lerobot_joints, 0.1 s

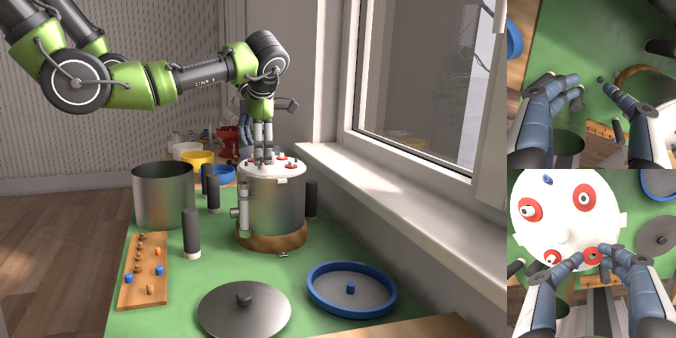R joints -12 28 75 38 -90 110, 626 -35 226, 0 0 -100, -7 -100 0, 20, tips 0 -19 145, 12 17 146, -12 19 146. L joints 6 26 73 37 -84 112, 657 210 202, 0 0 -100, 44 -90 0, 33, tips 0 25 146, 12 -25 146, -12 -25 147. Torso joints 706. Base. Camera 450 -850 452, 18 94 -29, 98 -19 -1
{"right_j1.pos": -12.0, "right_j2.pos": 27.7, "right_j3.pos": 74.8, "right_j4.pos": 38.3, "right_j5.pos": -89.5, "right_j6.pos": 110.2, "right_grip.pos": 16, "right_thumb_x.pos": 0.0, "right_thumb_y.pos": -19.1, "right_thumb_z.pos": 145.0, "right_index_x.pos": 11.5, "right_index_y.pos": 17.3, "right_index_z.pos": 146.5, "right_middle_x.pos": -11.5, "right_middle_y.pos": 19.1, "right_middle_z.pos": 146.3, "left_j1.pos": 5.6, "left_j2.pos": 26.4, "left_j3.pos": 72.9, "left_j4.pos": 37.5, "left_j5.pos": -84.0, "left_j6.pos": 111.7, "left_grip.pos": 26, "left_thumb_x.pos": 0.0, "left_thumb_y.pos": 25.3, "left_thumb_z.pos": 145.9, "left_index_x.pos": 11.5, "left_index_y.pos": -24.6, "left_index_z.pos": 146.2, "left_middle_x.pos": -11.5, "left_middle_y.pos": -24.9, "left_middle_z.pos": 146.8, "t1.pos": 706.2, "forward.pos": 0.0, "left.pos": 0.0, "turn_left.pos": 0.0}

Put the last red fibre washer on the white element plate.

{"right_j1.pos": -11.5, "right_j2.pos": 27.7, "right_j3.pos": 73.1, "right_j4.pos": 39.0, "right_j5.pos": -88.9, "right_j6.pos": 109.2, "right_grip.pos": 4, "right_thumb_x.pos": 0.0, "right_thumb_y.pos": -11.6, "right_thumb_z.pos": 141.9, "right_index_x.pos": 11.5, "right_index_y.pos": 10.8, "right_index_z.pos": 144.4, "right_middle_x.pos": -11.5, "right_middle_y.pos": 12.7, "right_middle_z.pos": 143.9, "left_j1.pos": 5.6, "left_j2.pos": 26.4, "left_j3.pos": 72.9, "left_j4.pos": 37.5, "left_j5.pos": -84.0, "left_j6.pos": 111.7, "left_grip.pos": 26, "left_thumb_x.pos": 0.0, "left_thumb_y.pos": 25.2, "left_thumb_z.pos": 145.9, "left_index_x.pos": 11.5, "left_index_y.pos": -24.6, "left_index_z.pos": 146.2, "left_middle_x.pos": -11.5, "left_middle_y.pos": -24.3, "left_middle_z.pos": 146.7, "t1.pos": 706.2, "forward.pos": 0.1, "left.pos": 0.0, "turn_left.pos": 0.0}
